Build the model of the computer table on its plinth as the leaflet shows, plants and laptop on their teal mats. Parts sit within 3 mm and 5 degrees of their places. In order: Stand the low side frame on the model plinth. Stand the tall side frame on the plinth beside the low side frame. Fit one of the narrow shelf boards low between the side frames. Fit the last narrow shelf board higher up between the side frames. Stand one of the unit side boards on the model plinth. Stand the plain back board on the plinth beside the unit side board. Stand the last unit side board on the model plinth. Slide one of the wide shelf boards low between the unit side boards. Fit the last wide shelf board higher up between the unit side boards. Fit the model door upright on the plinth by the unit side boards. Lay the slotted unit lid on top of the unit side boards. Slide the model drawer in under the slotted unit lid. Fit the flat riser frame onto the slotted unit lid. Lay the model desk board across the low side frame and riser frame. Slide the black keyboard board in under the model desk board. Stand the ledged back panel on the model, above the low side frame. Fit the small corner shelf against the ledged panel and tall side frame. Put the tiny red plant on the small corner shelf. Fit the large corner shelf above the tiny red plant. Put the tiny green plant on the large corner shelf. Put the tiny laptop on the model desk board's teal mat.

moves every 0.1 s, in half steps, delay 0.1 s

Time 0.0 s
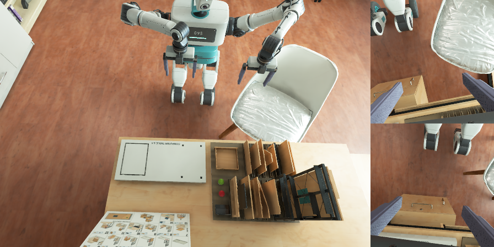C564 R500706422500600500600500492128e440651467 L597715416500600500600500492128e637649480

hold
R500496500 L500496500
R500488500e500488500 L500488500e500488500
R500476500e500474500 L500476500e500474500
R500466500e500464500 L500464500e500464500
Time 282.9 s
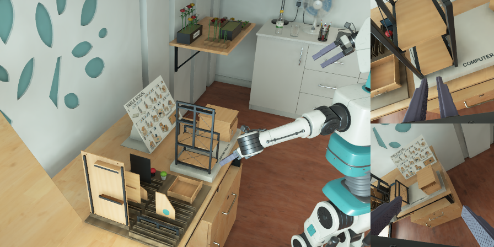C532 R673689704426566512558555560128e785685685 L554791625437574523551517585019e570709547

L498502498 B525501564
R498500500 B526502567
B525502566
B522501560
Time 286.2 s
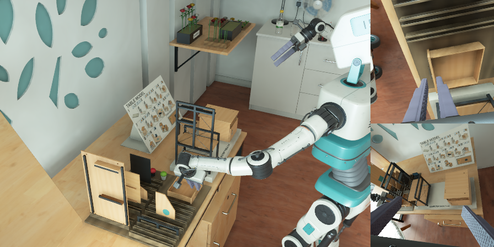C532 R619690702427566484533555577128e732685724 L523795585520587544410499543019e577717528

hold
hold
hold
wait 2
L500502498
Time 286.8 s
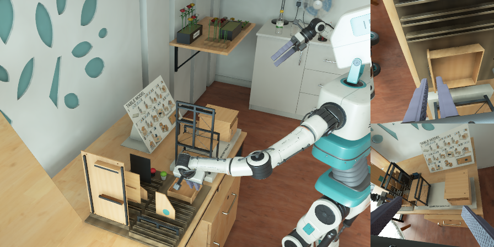C532 R619690702427566484533555577128e732685724 L522795585520587546408500540019e577717528

hold
L500500500
hold
L500502502
L503510507500500498500
L506518513
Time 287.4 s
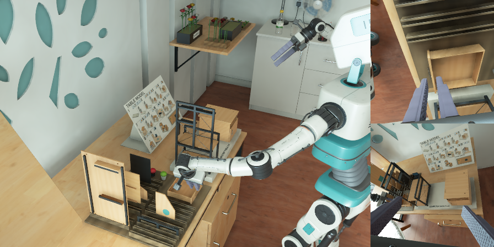C532 R619690702427566484533555577128e732685724 L522795585520587546408500540019e577717528

L507528519
L507534521
L505530517
L504522513
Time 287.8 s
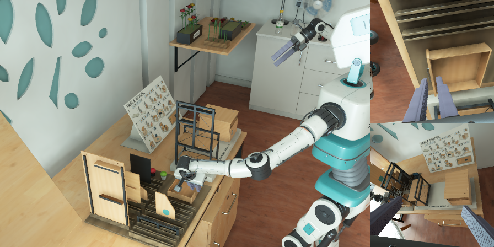C532 R619690702427566484533555577128e732685724 L523801589521586546408500540019e576721531

L503514509
L503508505
hold
L500500500
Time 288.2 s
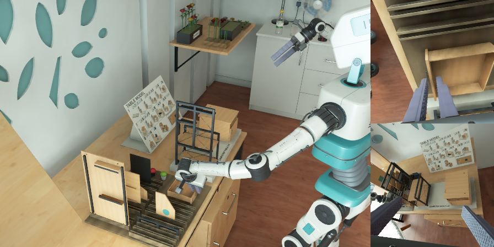C532 R619690702427566484533555577128e732685724 L524804591521586546408500540019e577723532

hold
L500500500500500500481
hold
hold
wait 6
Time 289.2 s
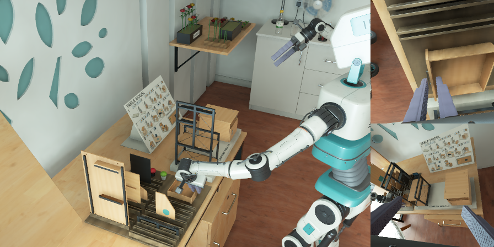C532 R619690702427566484533555577128e732685724 L524804591520586546408500540007e577723532

hold
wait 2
L500486500
L500468500
L502448500
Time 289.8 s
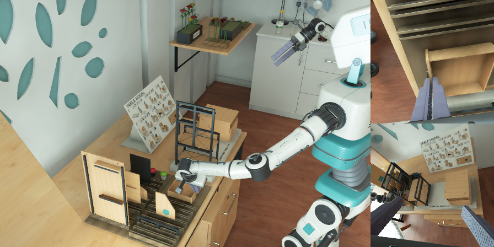C532 R619690702427566484533555577128e732685724 L524804591521586546408500540004e577723532

L510434500
L531438499498500500500
L555452500496502497500
L585474501494502497500
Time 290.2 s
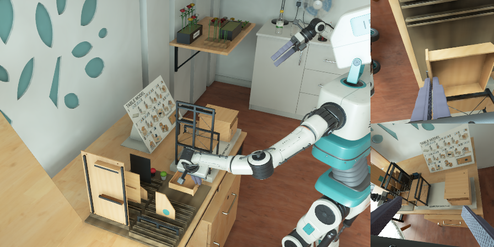C532 R619690702427566484533555577128e732685724 L527791591520587545408500540004e578714525

L609492501492504497500
L625500501490504497500
L630502500490504497500e509400495
L628504499491504495500
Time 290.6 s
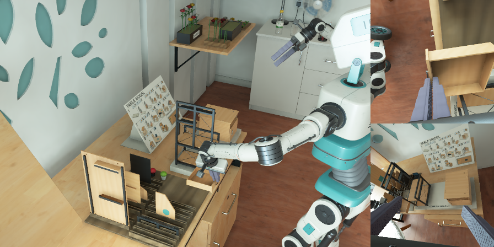C532 R619690702427566484533555577128e732685724 L546788591522589540409504542004e580691517

L620502506492504497500
L606500524496504497500
L584496549500504498500
L557492579504506499500
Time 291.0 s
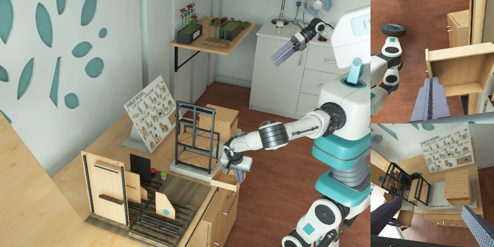C532 R619690702427566484533555577128e732685724 L576788593525591533410508544004e582678518

L535488604508506501500
L521486614512504504500e500678510
L514484620516504504500e502670543
L515484626516504504500
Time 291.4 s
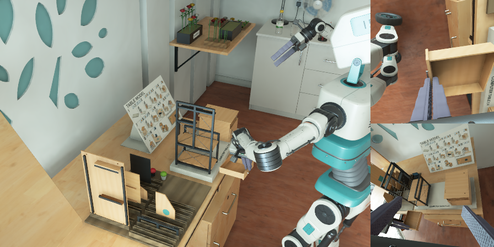C532 R619690702427566484533555577128e732685724 L586786614526590536412506548004e580706518

L519486628514504504500
L525486625512504504500
L532484622508500501500
L540484619504496501500
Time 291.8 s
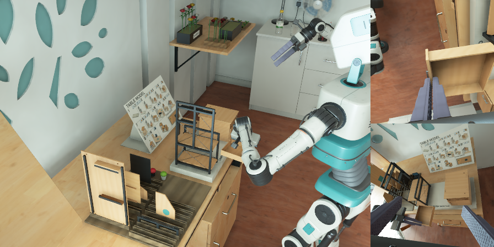C532 R619690702427566484533555577128e732685724 L590782642524587544414499551004e579733538

L547484616502492500500
L549484615502490498500
L551484613500490498500
L550484607500490498500
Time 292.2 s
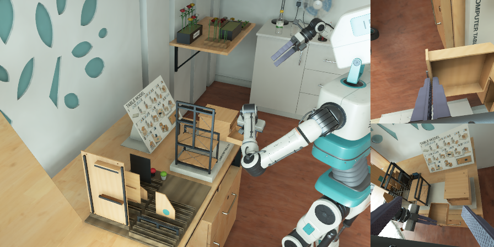C532 R619690702427566484533555577128e732685724 L600779669523586546411498547004e580743566

L545484600500492498500
L535488578500494498500
L524492554500494500500
L512496528
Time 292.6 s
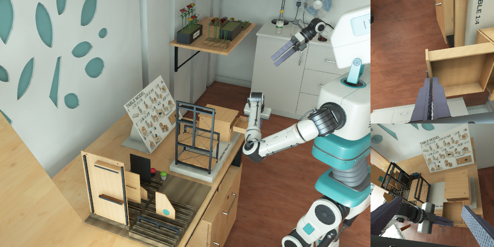C532 R619690702427566484533555577128e732685724 L609776689521586546409500542004e585744589

L505498509
hold
hold
L496502499
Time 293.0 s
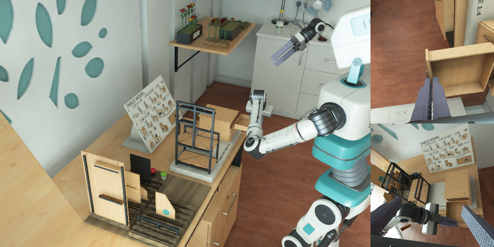C532 R619690702427566484533555577128e732685724 L611775694520586546408500540004e586743593

L494502501
L490500502
L485500506
L483500507
